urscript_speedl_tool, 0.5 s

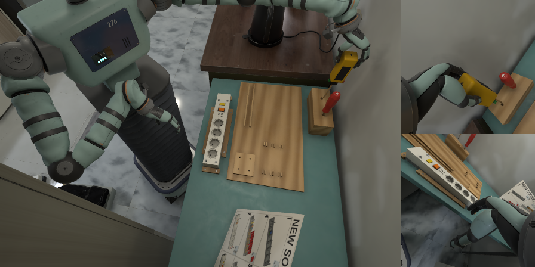R -192 699 450, 0 100 0, 93 0 -38, 74, tips 12 -4 104, 18 83 105, 3 83 105. L 435 546 569, 0 100 0, -90 0 43, 37, tips 14 -14 104, 19 -65 105, 3 -63 105. Base. Camera 819, -8 86 50, 100 9 0

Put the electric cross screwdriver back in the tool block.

speedl(in_tool([0.000, 0.000, 0.000, 0.00, 0.00, 0.00]), a=5) # right
rq_move(20) # right
set_thumb([0.000, 0.000, 0.000]) # right
set_index([0.000, 0.000, 0.000]) # right
set_middle([0.000, 0.000, 0.000]) # right
speedl(in_tool([-0.010, 0.008, 0.030, -0.01, -0.01, 0.02]), a=5) # left
rq_move(184) # left
set_thumb([0.000, 0.000, 0.000]) # left
set_index([0.000, 0.000, 0.000]) # left
set_middle([0.002, 0.003, 0.001]) # left
set_base([0.000, 0.000, 0.000])
